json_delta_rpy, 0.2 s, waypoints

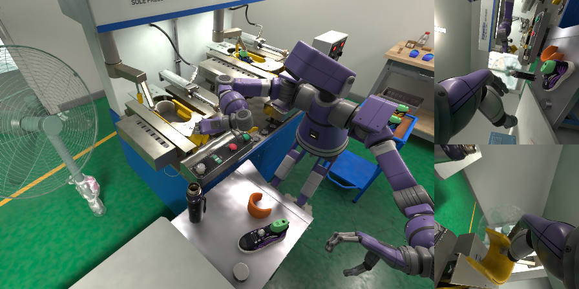R 537 -339 255, 9 -79 -61, 92 -17 34, 0, tips 19 40 123, 16 58 124, 6 45 62, -10 43 56. L 606 333 251, 66 -38 -64, 17 92 -36, 57, tips 15 -11 124, 21 -83 125, 4 -83 125, -12 -84 122. Camera 1021 242 887, -53 -50 -68, -71 71 3

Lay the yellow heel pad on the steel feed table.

{"right": {"position": {"x": 11.9, "y": 47.0, "z": -7.6}, "rotation": {"roll": -1.9, "pitch": 2.6, "yaw": 9.5}, "thumb": {"thumb_x": 1.5, "thumb_y": 32.0, "thumb_z": -18.0}, "index": {"index_x": 6.5, "index_y": -31.5, "index_z": -17.5}, "middle": {"middle_x": -0.1, "middle_y": -0.5, "middle_z": 0.4}, "ring": {"ring_x": 0.0, "ring_y": -0.4, "ring_z": 0.0}}, "left": {"position": {"x": -0.3, "y": 0.0, "z": -0.7}, "rotation": {"roll": -0.1, "pitch": 0.0, "yaw": 0.0}, "thumb": {"thumb_x": 0.1, "thumb_y": -0.2, "thumb_z": 0.0}, "index": {"index_x": -0.2, "index_y": 0.0, "index_z": -0.1}, "middle": {"middle_x": 0.0, "middle_y": -0.1, "middle_z": 0.0}, "ring": {"ring_x": 0.0, "ring_y": 0.4, "ring_z": 0.0}}}
